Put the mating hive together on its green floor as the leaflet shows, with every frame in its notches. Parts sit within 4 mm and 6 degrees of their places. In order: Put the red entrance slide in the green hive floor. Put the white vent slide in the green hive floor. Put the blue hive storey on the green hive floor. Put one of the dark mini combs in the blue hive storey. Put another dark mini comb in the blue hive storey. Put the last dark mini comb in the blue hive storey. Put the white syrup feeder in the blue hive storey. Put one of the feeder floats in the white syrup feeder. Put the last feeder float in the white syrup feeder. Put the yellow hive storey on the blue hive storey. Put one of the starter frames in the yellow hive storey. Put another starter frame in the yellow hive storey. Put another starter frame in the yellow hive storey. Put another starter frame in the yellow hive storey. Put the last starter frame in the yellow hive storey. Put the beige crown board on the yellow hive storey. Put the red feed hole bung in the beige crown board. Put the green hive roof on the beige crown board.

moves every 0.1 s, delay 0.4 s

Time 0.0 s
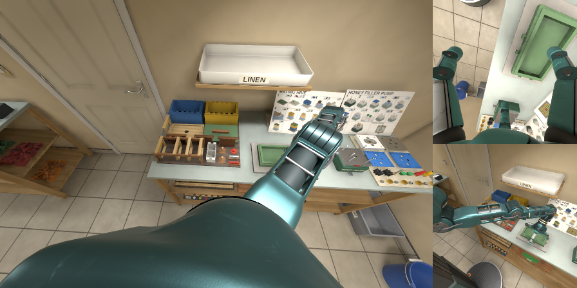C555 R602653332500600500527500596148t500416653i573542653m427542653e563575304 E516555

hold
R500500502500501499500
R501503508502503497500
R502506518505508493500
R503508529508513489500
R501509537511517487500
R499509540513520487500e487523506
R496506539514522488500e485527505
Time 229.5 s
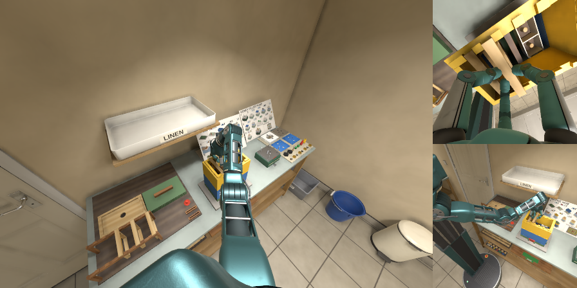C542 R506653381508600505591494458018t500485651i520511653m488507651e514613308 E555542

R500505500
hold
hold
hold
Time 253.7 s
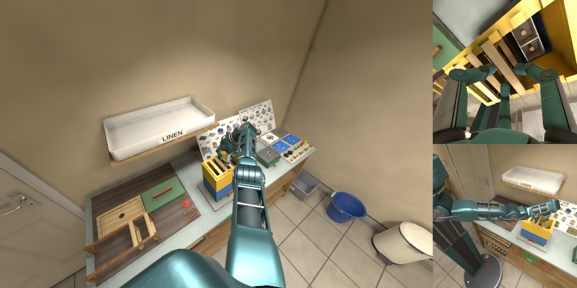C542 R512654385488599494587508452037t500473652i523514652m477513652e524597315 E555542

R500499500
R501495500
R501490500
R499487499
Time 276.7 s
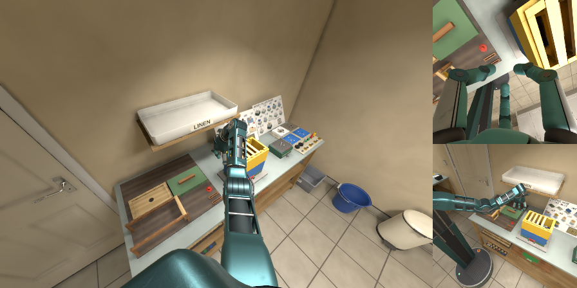C542 R509648383506600504591496459037t500473652i523513653m476514652e520608313 E555542

B452500500
B460500500
B468500500
B478500500
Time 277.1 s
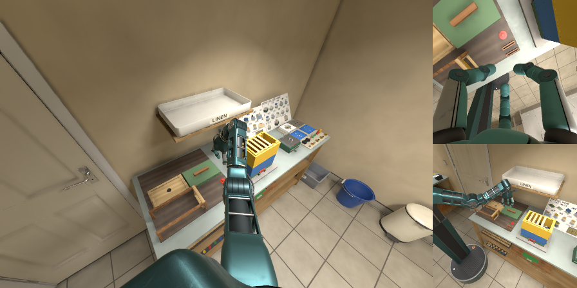C542 R509647383506600504591496459037t500473652i523513653m476514652e520608313 E555542

B489500500
hold
hold
R498510498 B500500500
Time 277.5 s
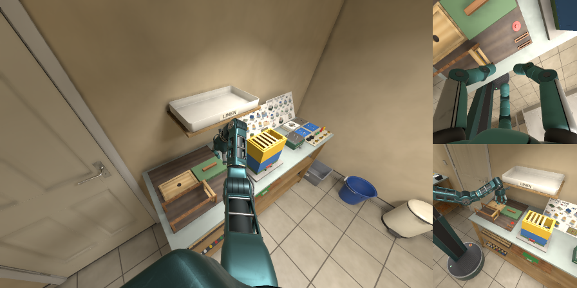C542 R509647383506600504591496459037t500473652i523513653m476514652e519608312 E555542

R489520492
R479531485
R475538482500500501500
R475544481
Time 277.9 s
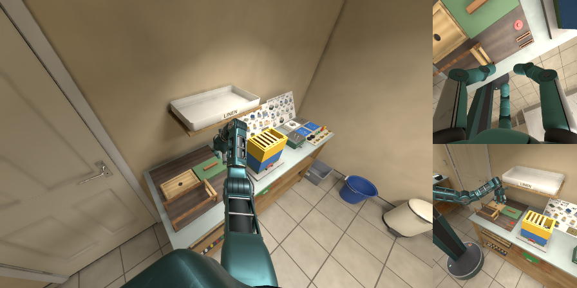C542 R509648383506600504591496459037t500473652i523513653m476514652e516608310 E555542

R477545482499500501500
R478543483499500501500
R479539484
R483535487500500501500
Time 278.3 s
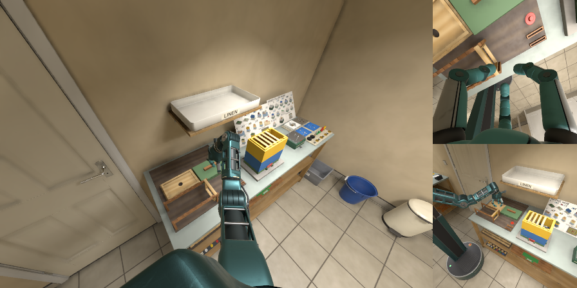C542 R502660378506600504591496459037t500473652i523513653m476514652e514618305 E555542

R488531491
R493526495
R498522498
R500513500
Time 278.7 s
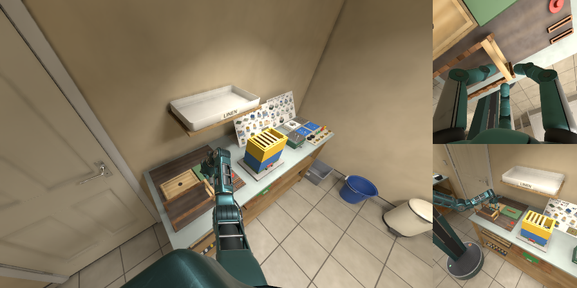C542 R491680370504600503591497459037t500473652i523513653m476514652e508628296 E555542

hold
R500500500
hold
R500500499
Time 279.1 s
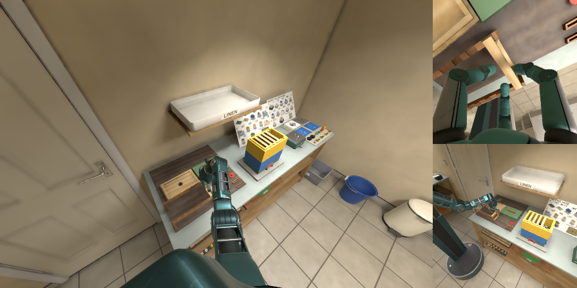C542 R489691368504600502591497459037t500473652i523513653m476514652e507631293 E555542

R499502499
R498505499500499500500
R499509500
R500512500
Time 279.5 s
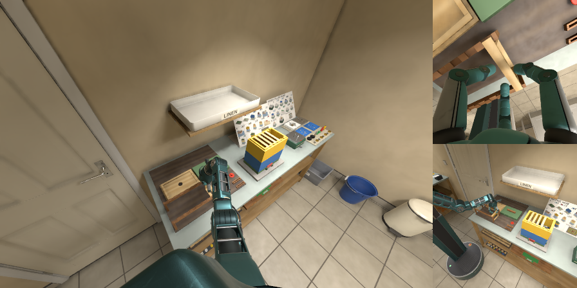C542 R489691368504600503591498459037t500473652i523513653m476514652e507631293 E555542

R500509500
hold
hold
hold
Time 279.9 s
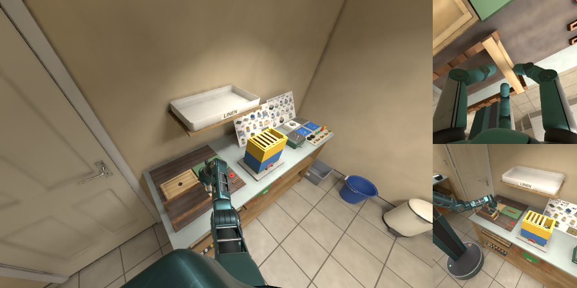C542 R488694368504600503591498459037t500473652i523513653m476514652e507631293 E555542

Rt500505500i495497500m505497500
Rt500510500m509495500
Rt500504500m504498500
Rt500504501i495497500m504497500
Rt500501500i495497498m502499499
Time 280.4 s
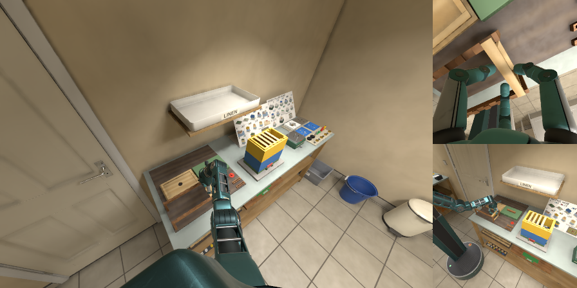C542 R488695368504600503591498459037t500473652i523513653m476514652e507630293 E555542

Rt500505498i492495496m507496497
Rt500508495i488493493m511494494
Rt500508496
Rt500506497
hold
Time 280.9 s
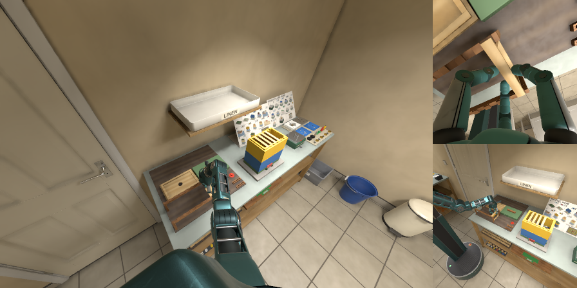C542 R488695368504600503591498459025t500480653i519511654m482510653e507630293 E555542

hold
R500490500
R500479500
R500472500
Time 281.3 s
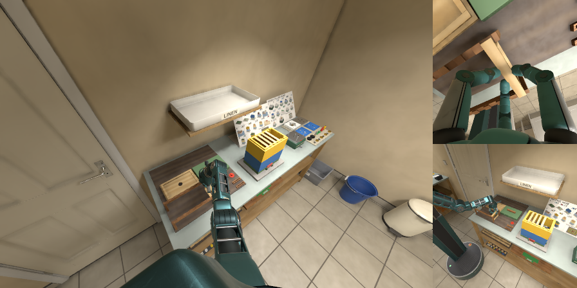C542 R488696368504600503591498459020t500484650i519511653m486508650e507631293 E555542

R500469500
R500467500
R500467500
R500468500
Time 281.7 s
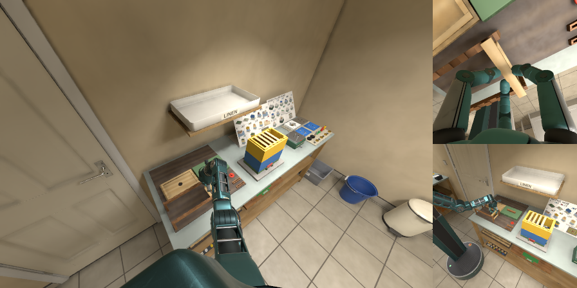C542 R488691368504600503591498459019t500484650i519511653m486508650e507631293 E555542

R501468500
R503469502
R505470504
R509470507
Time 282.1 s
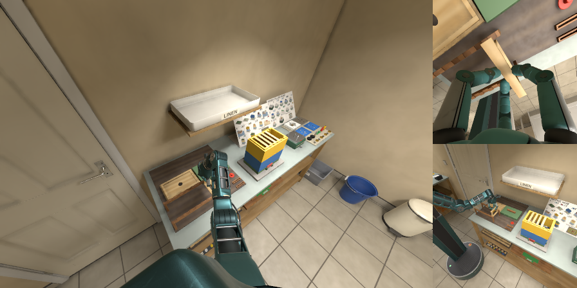C542 R488678368504600503591498459019t500484650i519511653m486508650e507630294 E555542

R513470509
R517465513
R520460516
R522457517500501500500
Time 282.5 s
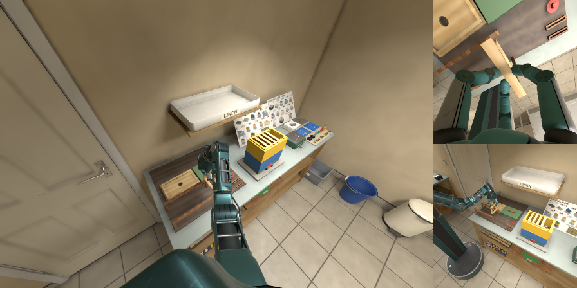C542 R489664369504600503591498459019t500484650i519511653m486508650e507627297 E555542

R521456517
R521457516
R519461515
R515470511
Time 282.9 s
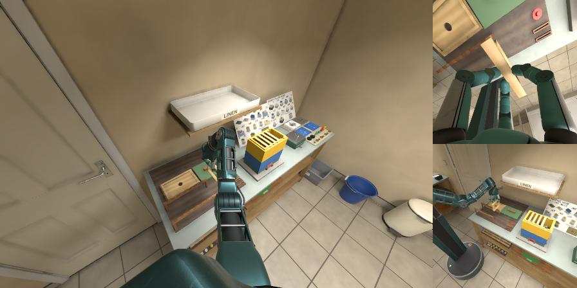C542 R496649374504600503591498459019t500484650i519511653m486508650e511618305 E555542

R510479508
R505489504
hold
hold
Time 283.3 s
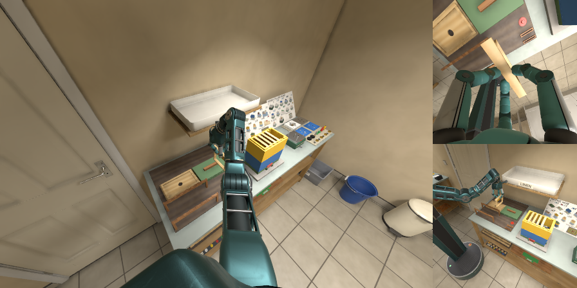C542 R505632381504600503591498459019t500484650i519511653m486508650e515603313 E555542

hold
hold
hold
B504500500
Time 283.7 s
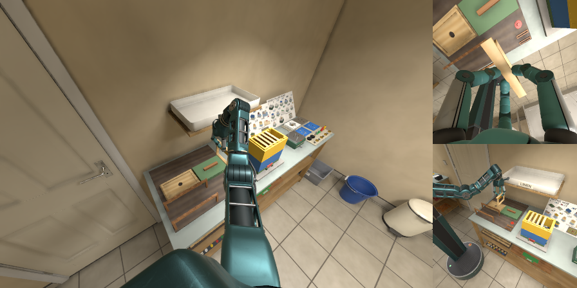C542 R507626383504600503591498459019t500484650i519511653m486508650e517597315 E555542

B512500500
B522500500
R504501502 B531500500
B540500500
B547500500
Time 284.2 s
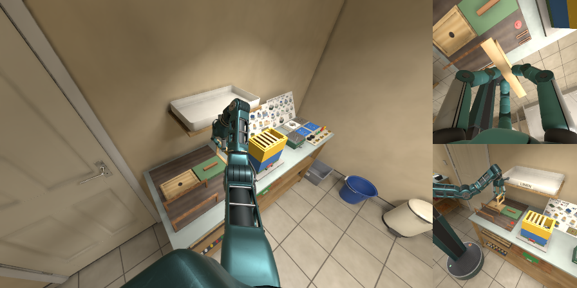C542 R507626383504600503591498459019t500484650i519511653m486508650e517598315 E555542

B554500500
B559500500
B564500500
B568500500
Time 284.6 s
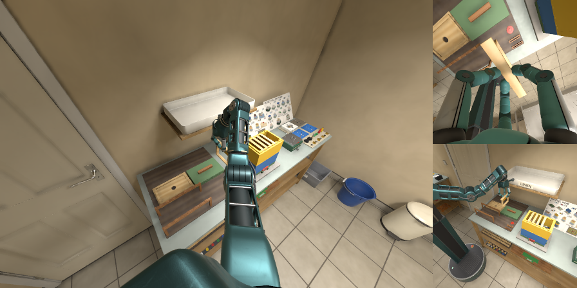C542 R508626383504600503591498459019t500484650i519511653m486508650e515598314 E555542

B571500500
B571500500
B571500500
B570500500
